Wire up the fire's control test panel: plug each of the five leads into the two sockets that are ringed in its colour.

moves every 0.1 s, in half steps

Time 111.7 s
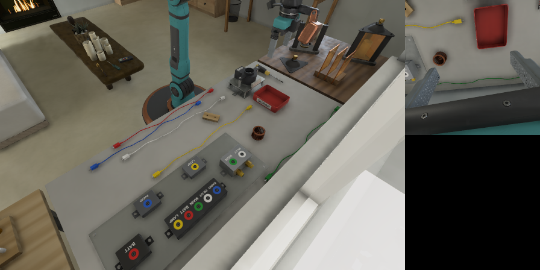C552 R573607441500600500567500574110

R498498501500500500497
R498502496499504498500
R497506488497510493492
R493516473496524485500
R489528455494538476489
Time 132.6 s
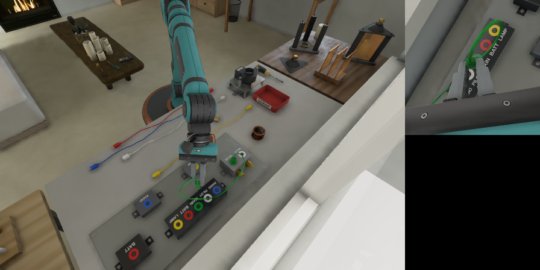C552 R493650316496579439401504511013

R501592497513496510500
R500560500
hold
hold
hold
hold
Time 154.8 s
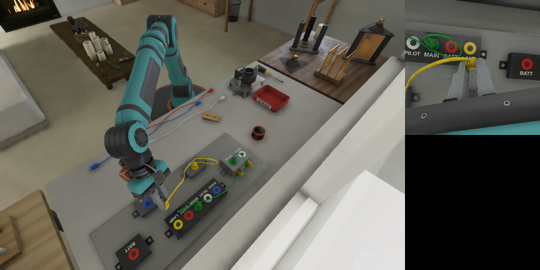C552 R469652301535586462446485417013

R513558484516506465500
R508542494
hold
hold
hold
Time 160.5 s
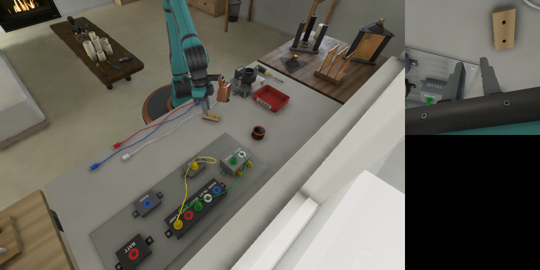C552 R502659411519597484526510596024

R552514652525396476500
R552514652527398462500
R550516648529404451500
R548522634528412444500
R545530616528422443500
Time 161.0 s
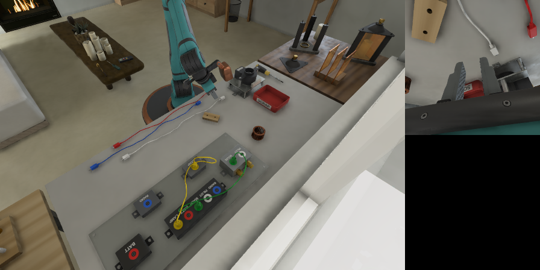C552 R512663442543587523458497591024

R537536586523436451500
R527536558517452462500
R515524530510472478500
R508512514
hold
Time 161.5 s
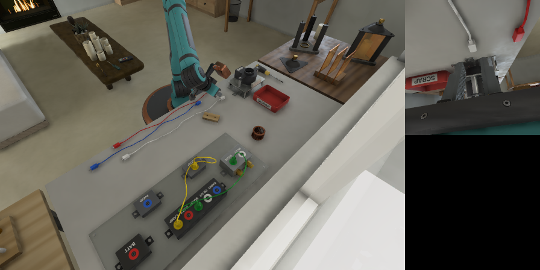C552 R517669451551574544434500575024

hold
hold
R498498501
hold
R498498501
R498500501
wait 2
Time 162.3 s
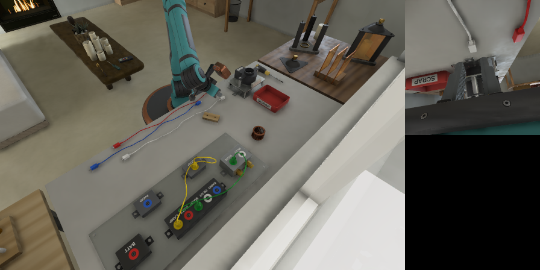C552 R517670451551574544434500576024

hold
R502502504501500497500
R505508507504500494500
R513522514509502485500
R520534522512504477500
R525546528515504474500
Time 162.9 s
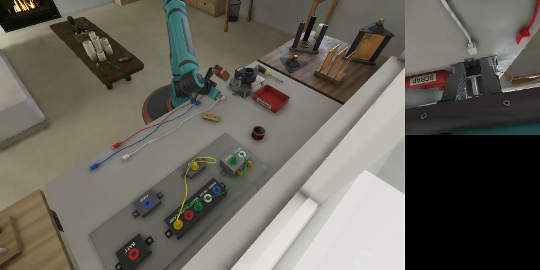C552 R519674453557567547435502576024

R527548528515502478500
R523542523513500486500
R519532518512498493500
R510518513
R506510508
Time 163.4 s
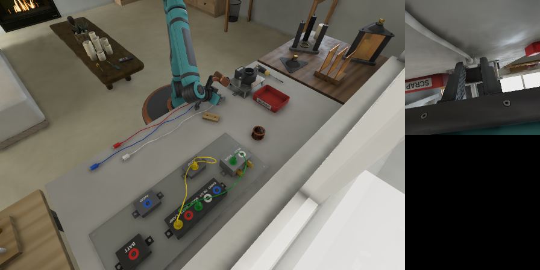C552 R523681457562558553435500576024

R502504504
hold
hold
R498498501500500500476
hold
hold
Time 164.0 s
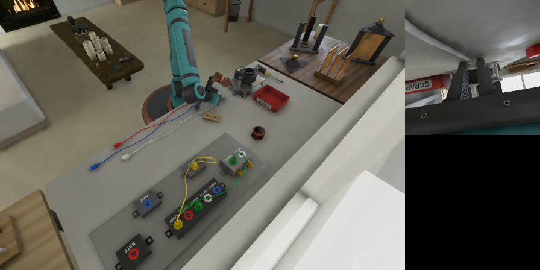C552 R523682457562558553435500576013

R501498502
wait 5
R501498502
hold
hold
R499482503496500500500
R499464503488500498500
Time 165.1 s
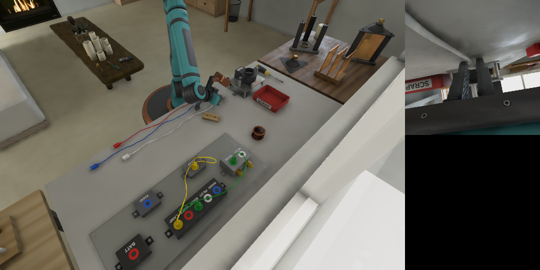C552 R524681457562558552435501576013

R499426503479498496500
R499396503467498494500
R500364500457498492500
R501348493449498493500
R504344474443498498500
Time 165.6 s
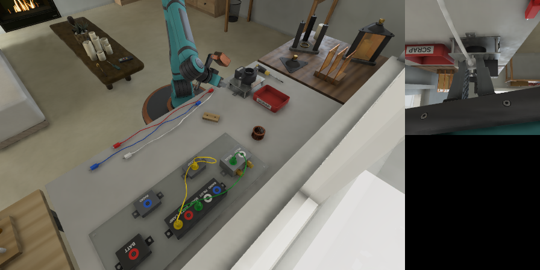C552 R523657457564568536435523572013

R507352451438496507500
R509368420432496514500
R513386392429494522500
R514408370425494528500
R518424353425492532500
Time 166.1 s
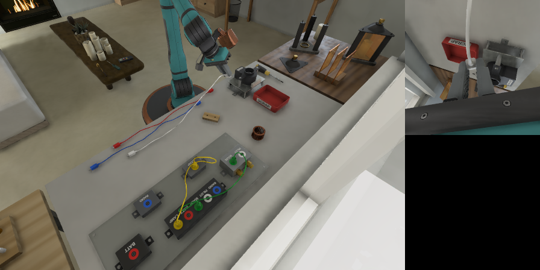C552 R526633437553585501427545551013

R518444344426492536500
R520458337430490539500
R520478333435488541500
R519494331440486543500
R520514333445484545500
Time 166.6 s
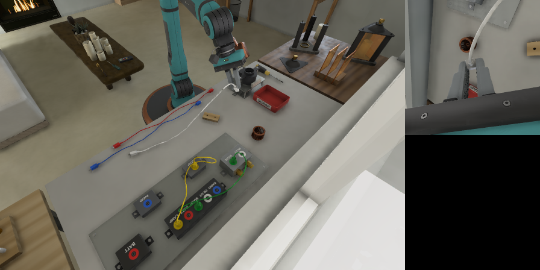C552 R531626403530588463411540523013

R519532335451482547500
R519554346459480546500
R517576358468480546500
R514596381477480543500
R511610404485482537500
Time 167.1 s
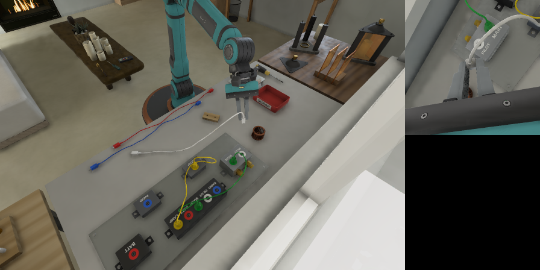C552 R535639373510582443401513502013

R505612435493486529500
R502604460499490522500
R500572480500494515500
hold
hold
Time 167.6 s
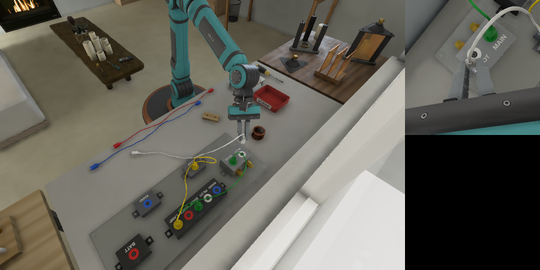C552 R535656365503582442400500495013

hold
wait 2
R500506485
R499516468
R500528459
R500532465
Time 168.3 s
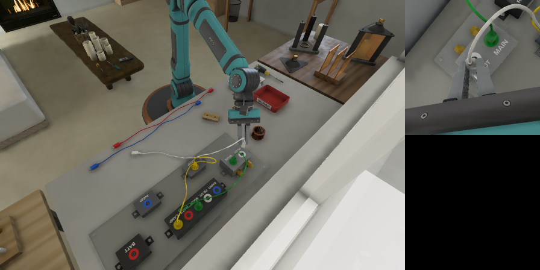C552 R535658361503582443400500496013

R501528482
R500522496
R500522500
R499520503
R499522503
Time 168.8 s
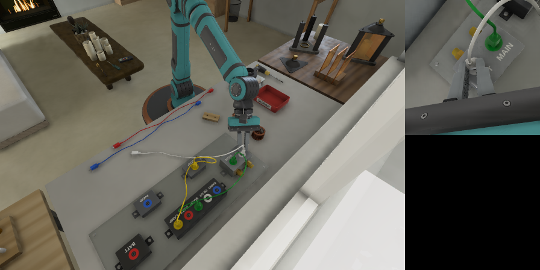C552 R536664359503582442400500496013

R499522503
R501526502
R501528502
R501522502
hold
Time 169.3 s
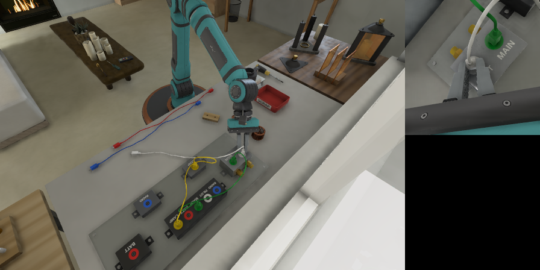C552 R536666359503581441400500496013

hold
R499508503
R499498503
R499496503
R499494503503500501510
R499494503501500502508
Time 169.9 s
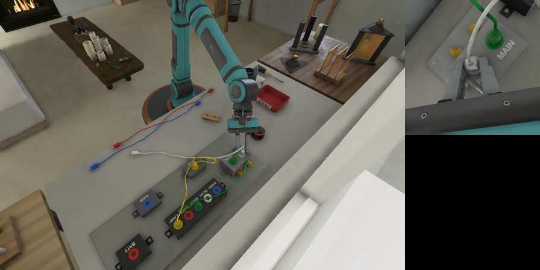C552 R536666359503582442400500496022

hold
R500496504500500500500
R500494504
R500486511497498497500
R500472520494500496500
R498444536490502491500
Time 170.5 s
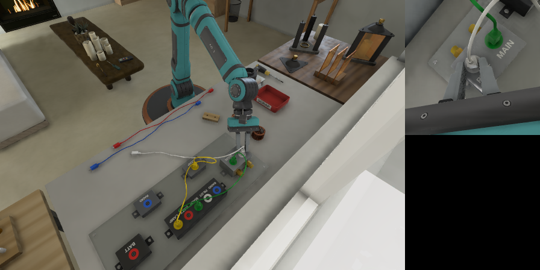C552 R536665359503581442400500495021

R497418549488508488500
R492396551489522474500
R483392546492538462500
R467412534500560444500
R452442520510574431500
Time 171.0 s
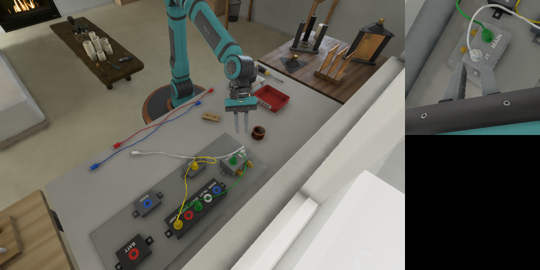C552 R533646369507576436403521513021

R437476511516586421500
R428498505520594415500
R421510503523600416500
R416514503525602415503
R415514504526604419500
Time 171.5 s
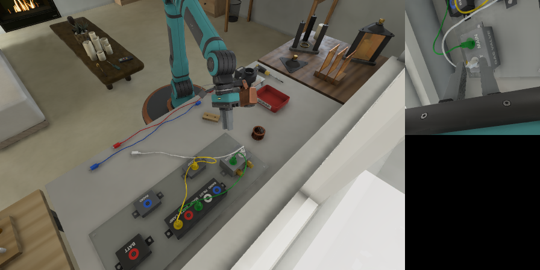C552 R519645370512580441458558570024

R412516503525606422500
R410518504525608426500
R409520502527610430500
R406518503526610434500
R405518501526612439500
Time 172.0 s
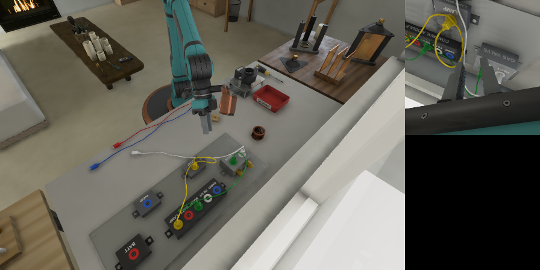C552 R502649370513584447542544580024

R403518502525612446500
R404518504523612453500
R404518504522610460500
R404518504518608466500
R403518502517606473500
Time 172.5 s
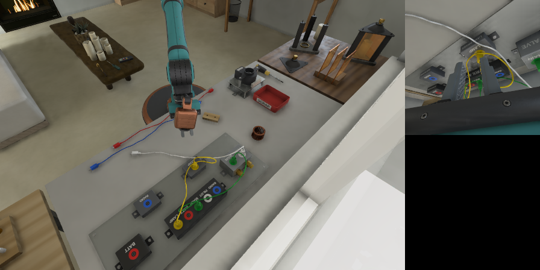C552 R480653370504590456598504517024

R403518502516606482500
R403518502513604490500
R403518502511604500500
R401518503506602508500
R403516502501600517500
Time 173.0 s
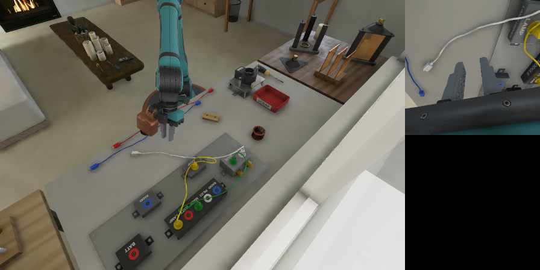C552 R460658369483594469583497445024

R403518502497596528500
R404520504492594536500
R408524503488588542500
R414530502485582546500
R426538501483570542500
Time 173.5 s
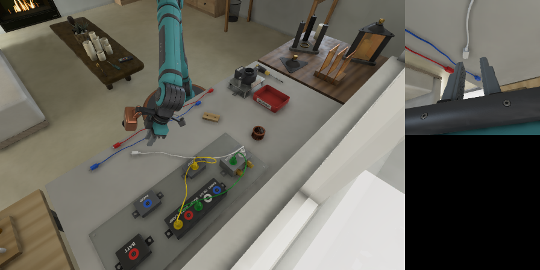C552 R440663370448584487530505405024

R442544501484558535500
R463534500490536522500
R481518502494518511500
R494504502
hold
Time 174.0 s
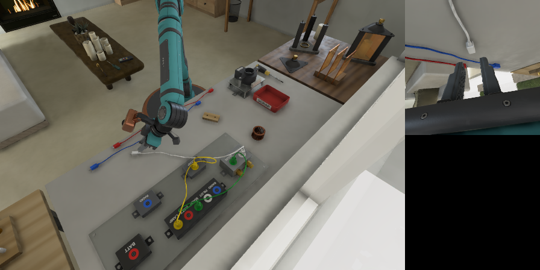C552 R432670369433575497504500400024

hold
hold
R496500502502500504500
R493506503499502509500
R481520502499502518500
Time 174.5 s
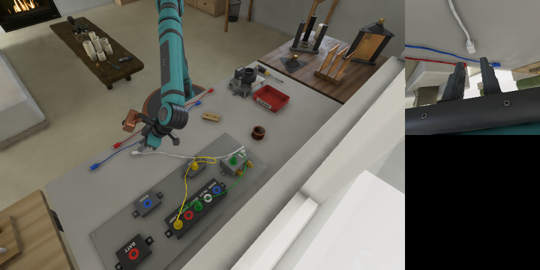C552 R431670369432573498504500400024

R470534502497502528500
R462544503498500531500
R462548503499500529500
R467540503502500521500
R475532502503502512500
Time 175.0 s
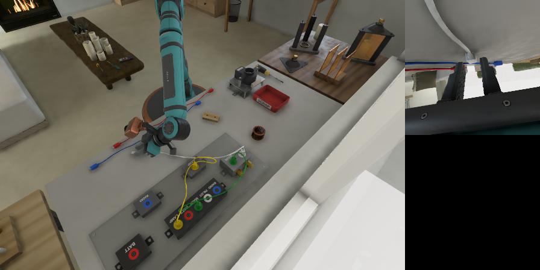C552 R424680369419559498503500400024

R484518503
R493508503
hold
hold
R499498503500500500476
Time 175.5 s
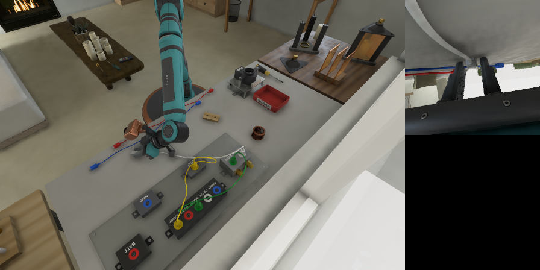C552 R423682369418558499502501400024

hold
hold
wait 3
R501486502497502497500
R504474498492502492500
R512450493481504482500
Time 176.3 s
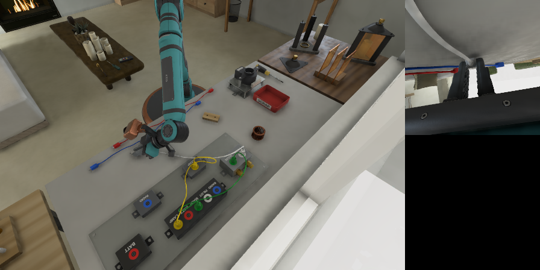C552 R423681369419559499501499400013

R524432485471504469500
R548424469462502453500
R571430452454498439500
R597440432450496428500
R616448420447498422500
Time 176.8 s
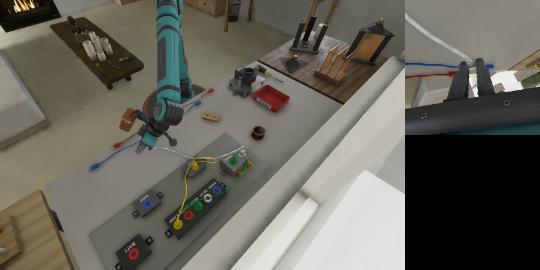C552 R431669363438577485497478402013

R630450412451500421500
R636450407457504420500
R637450404466508421500
R637450404477510421500
R637452404487512423500
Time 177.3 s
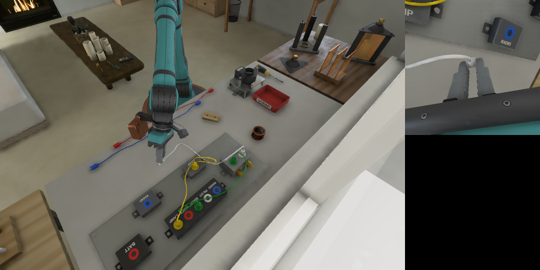C552 R461658343490590458472457414013

R636454405496510424500
R632458411505506426500
R623468417513502429500
R605494429517500438500
R583520445519500448500
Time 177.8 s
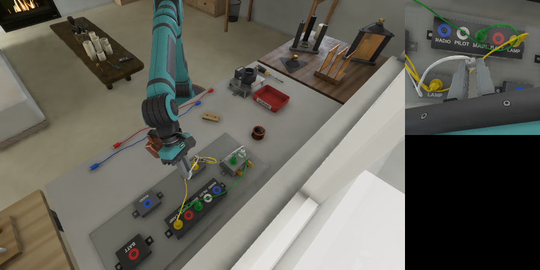C552 R487651325533586462450481415013

R556548463518500460500
R537560480516500471500
R518548492
R508526499506500493500
hold
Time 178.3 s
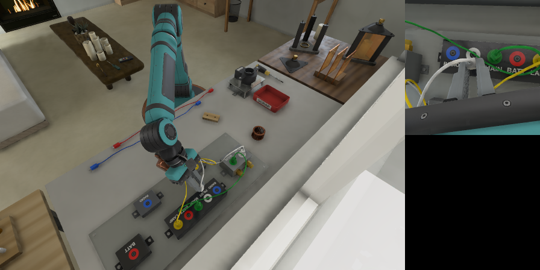C552 R495660319549582470448499414013

hold
hold
R511516506
R520532511
R522542510
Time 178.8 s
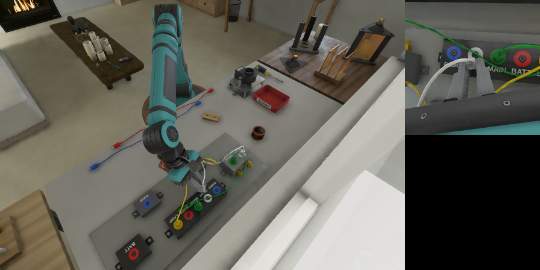C552 R497664320549582470448500414013

R516538506
R511526506
R514516503
R518506492
R521500478
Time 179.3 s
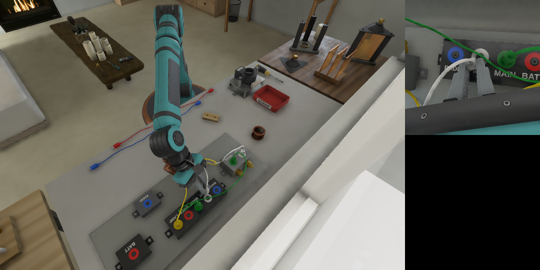C552 R500669320549582470448500414013

R524500464
R527500456
R521498467
R510496483
R492494506
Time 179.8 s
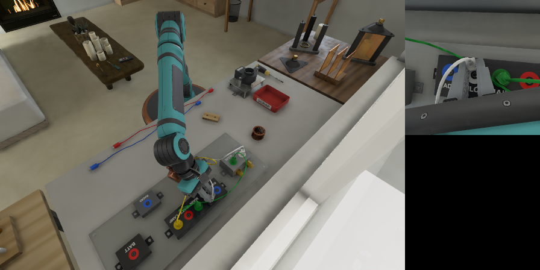C552 R504669313549582470448500414013

R477492518
R476490521
hold
hold
R499498503
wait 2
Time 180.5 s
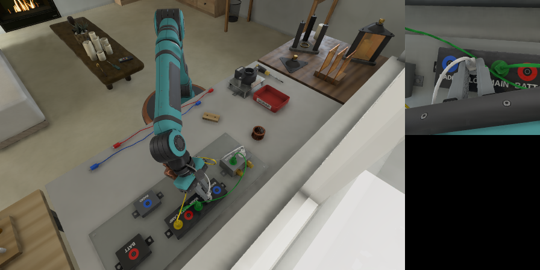C552 R501668316549582470448500414013

hold
hold
R500494504
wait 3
R499494503499502498500
hold
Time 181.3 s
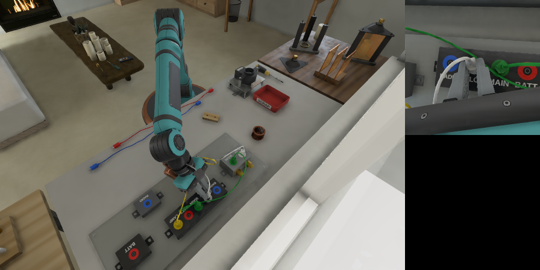C552 R501668316549582470448500415013

R499496503
R501504502500500500500
R501512502
R501518502
R499522503
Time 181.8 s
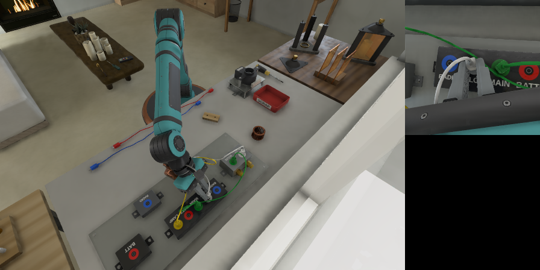C552 R501669316550581470448500415013

R499524503
R499530503
R499532503
R500520504
hold
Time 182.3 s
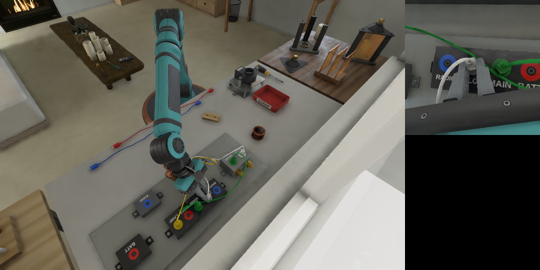C552 R501671316551580468447500415013

hold
R500504504
R500494504
R500492504
R500492504502500504510
